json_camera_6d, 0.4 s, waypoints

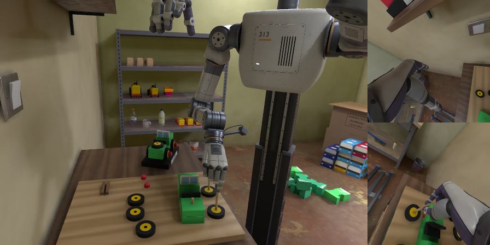R 111 207 786, -5 98 21, 1 21 -98, 0, tips 15 37 124, 16 56 125, 7 45 62, -10 43 56, -22 42 51. L -16 -184 472, -3 95 30, 55 -23 80, 96, tips 15 12 123, 21 -106 124, 4 -106 125, -13 -107 122, -28 -104 102. Base. Camera 1351, 3 -95 -30
{"right": {"position": [0.111, 0.207, 0.786], "rotation": [0.999, 0.047, 0.017, 0.007, 0.207, -0.978], "gripper": 0.000, "thumb": [0.015, 0.037, 0.124], "index": [0.016, 0.056, 0.125], "middle": [0.007, 0.045, 0.062], "ring": [-0.010, 0.043, 0.056], "little": [-0.022, 0.042, 0.051]}, "left": {"position": [-0.016, -0.184, 0.472], "rotation": [-0.837, -0.187, 0.514, 0.546, -0.232, 0.805], "gripper": 0.096, "thumb": [0.015, 0.012, 0.123], "index": [0.021, -0.106, 0.124], "middle": [0.004, -0.106, 0.125], "ring": [-0.013, -0.107, 0.122], "little": [-0.028, -0.104, 0.102]}, "base": [0.000, 0.000, 0.000]}

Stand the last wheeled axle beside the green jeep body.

{"right": {"position": [0.110, 0.205, 0.785], "rotation": [0.999, 0.046, 0.016, 0.006, 0.207, -0.978], "gripper": 0.011, "thumb": [0.015, 0.029, 0.124], "index": [0.015, 0.066, 0.126], "middle": [0.007, 0.044, 0.065], "ring": [-0.009, 0.040, 0.059], "little": [-0.021, 0.040, 0.053]}, "left": {"position": [-0.016, -0.183, 0.472], "rotation": [-0.837, -0.187, 0.514, 0.546, -0.233, 0.805], "gripper": 0.096, "thumb": [0.015, 0.012, 0.123], "index": [0.021, -0.106, 0.124], "middle": [0.004, -0.106, 0.125], "ring": [-0.013, -0.107, 0.122], "little": [-0.028, -0.104, 0.102]}, "base": [0.000, 0.000, 0.000]}
